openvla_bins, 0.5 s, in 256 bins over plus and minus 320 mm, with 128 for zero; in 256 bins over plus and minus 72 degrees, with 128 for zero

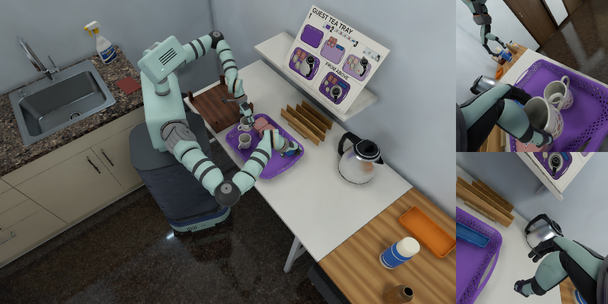R 276 12 1311, 8 56 83, 96 -26 9, 47, tips 12 9 104, 18 69 105, 4 69 105. L 99 -163 1552, 8 56 83, -59 -64 49, 60, tips 13 -3 105, 18 -75 106, 3 -76 105. Base. Camera 1318, -8 -56 -83

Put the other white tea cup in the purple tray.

128 128 128 128 128 128 147 128 128 128 128 128 128 128 128 128 129 139 145 128 128 128 143 128 128 128 128 128 128 128 128 128 128 128 128
